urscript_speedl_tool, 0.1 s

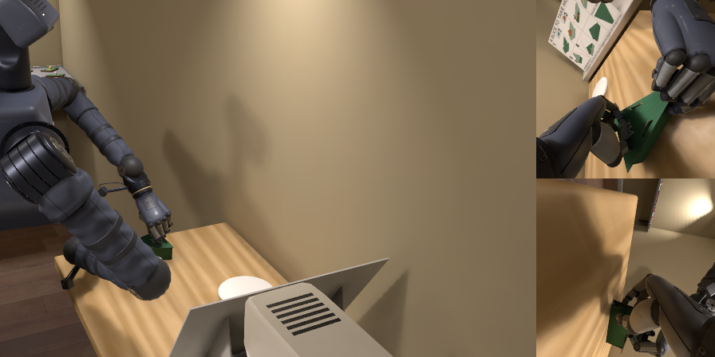R -339 900 1502, 73 50 47, -54 -1 84, 7, tips 15 32 124, 15 64 125, 6 44 67, -10 41 60, -22 40 54. L -263 883 1554, 20 97 13, -54 0 84, 0, tips 17 -39 105, 20 -51 107, 7 -44 68, -10 -41 61, -22 -40 55. Camera 926, 2 39 92, 100 -6 0

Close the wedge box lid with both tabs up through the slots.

speedl(in_tool([0.000, 0.000, 0.000, 0.00, 0.00, 0.00]), a=5) # right
rq_move(255) # right
set_thumb([0.000, 0.000, 0.000]) # right
set_index([0.000, 0.000, 0.000]) # right
set_middle([0.000, 0.000, 0.000]) # right
set_ring([0.000, 0.000, 0.000]) # right
set_little([0.000, 0.000, 0.000]) # right
speedl(in_tool([0.000, 0.000, 0.000, 0.00, 0.00, 0.00]), a=5) # left
rq_move(255) # left
set_thumb([0.000, 0.000, 0.000]) # left
set_index([0.000, 0.000, 0.000]) # left
set_middle([0.000, 0.000, 0.000]) # left
set_ring([0.000, 0.000, 0.000]) # left
set_little([0.000, 0.000, 0.000]) # left
